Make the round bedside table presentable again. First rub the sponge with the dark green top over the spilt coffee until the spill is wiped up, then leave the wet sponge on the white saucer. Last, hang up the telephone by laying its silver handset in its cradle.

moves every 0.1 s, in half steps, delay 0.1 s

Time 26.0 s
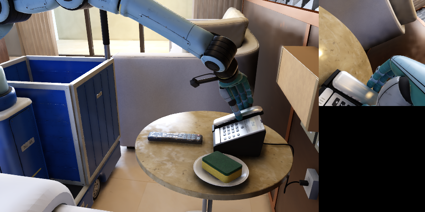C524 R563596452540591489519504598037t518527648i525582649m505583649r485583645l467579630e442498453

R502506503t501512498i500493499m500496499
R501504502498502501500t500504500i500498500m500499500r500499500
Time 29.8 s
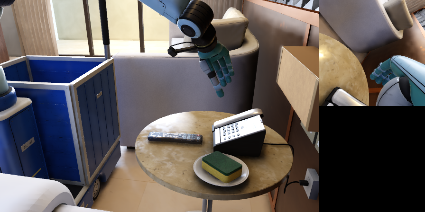C524 R547575455539591486520507598090t518501648i525610650m505609650r485610645l467612628e427473457

hold
hold
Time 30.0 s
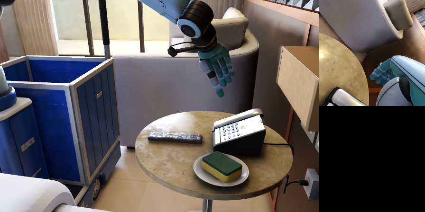C524 R547575455539591486520507598090t518501648i525610650m505609650r485610645l467612628e427473457

hold
hold
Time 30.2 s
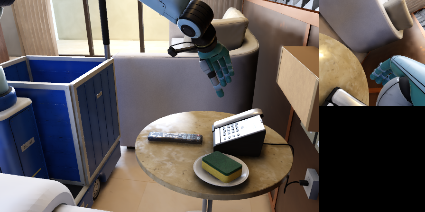C524 R547575455539591486520507598090t518501648i525610650m505609650r485610645l467612628e427473457

done
